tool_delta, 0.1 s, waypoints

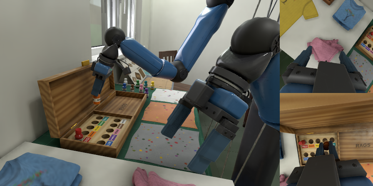R -164 234 678, -34 94 4, 12 -1 99, 19. L 86 196 280, -50 85 -16, -30 0 95, 94. Base. Camera 391, 1 33 95, 100 -4 0

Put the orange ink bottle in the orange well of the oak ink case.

R506427509502500494495 L500500499 B500500500
